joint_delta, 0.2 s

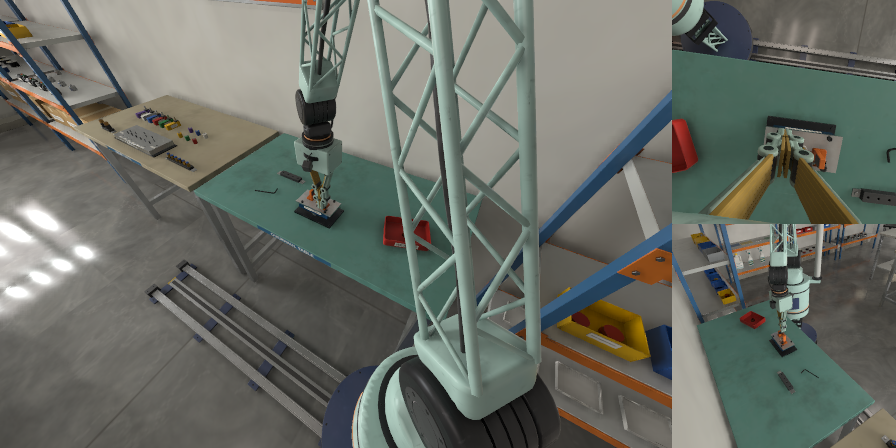R joints -1 31 120 -1 29 54, 670 3 98, 1 -1 -100, 79 61 0, 0. Torso joints 78. Base. Head -21 48. Camera 52 182 686, 63 -24 -74, -35 -94 0

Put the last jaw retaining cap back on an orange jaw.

R504492497513515484501 T499 B500500500
